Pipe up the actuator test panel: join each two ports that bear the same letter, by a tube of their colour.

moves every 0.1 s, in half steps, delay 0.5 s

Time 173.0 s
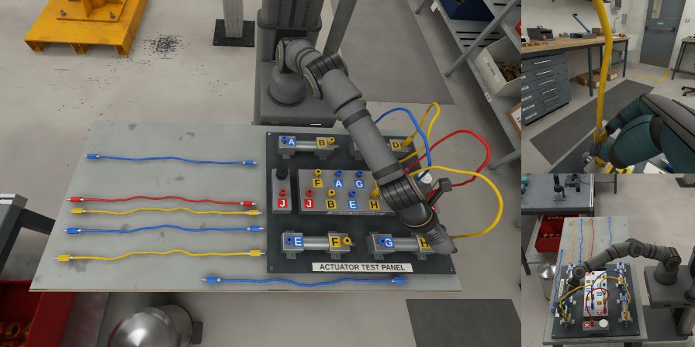C563 R619641281566573517528497404001t514530604i514550605m506538552e546600368

R500502500t499500500i499500500
R498492500500500510500t499499500i499501500
R496482498497500522500t499498500i499501500
R492472496495500532500t500498500i500502500
R490466494493500536500t500497499i500502499
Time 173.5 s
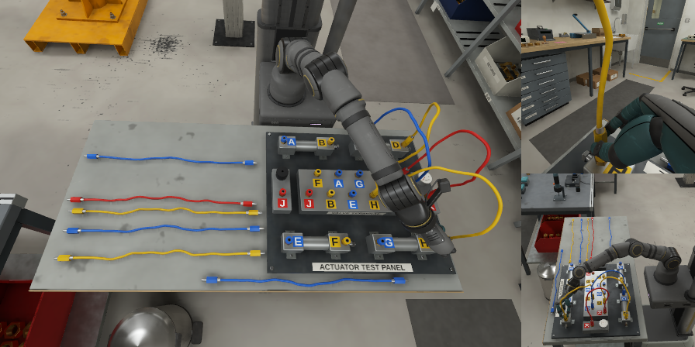C563 R619641281567573517528497404002t515530604i515551605m506538552e546600368

R494470496495500528500i500502499
R500478500t500497500i500501500m500499502
R502488502t499497501m500499506
Ri499500501m500499507
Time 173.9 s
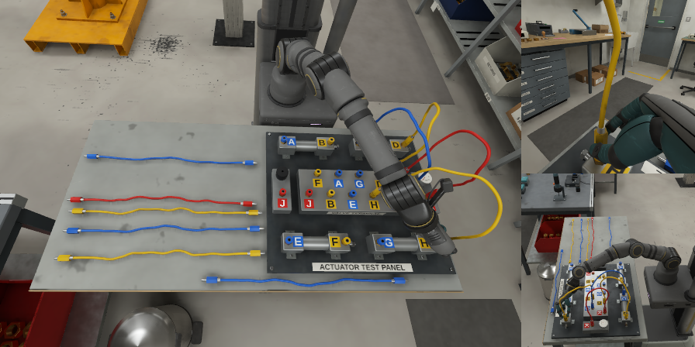C563 R619640281560578516528498404005t514528605i514553606m506538552e549600369

Rt499499500i499500500m500499506
Rt499500500m500500502
Rm500500502
R498498500
